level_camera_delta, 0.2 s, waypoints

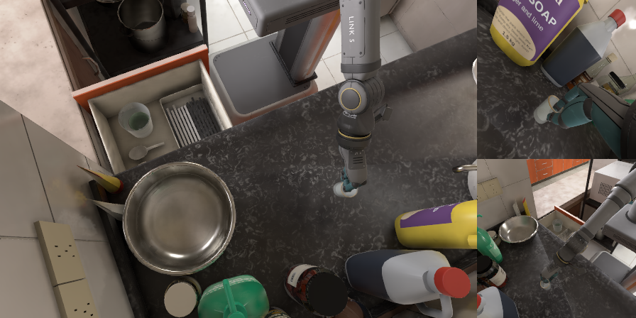R 273 681 143, 1 99 -10, 11 -11 -99, 0, tips 13 35 104, 14 46 105, 5 37 60. Camera 950, 5 96 27, 100 -5 0

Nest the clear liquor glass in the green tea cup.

R500436500500500500500t501508498i501491497m500500496
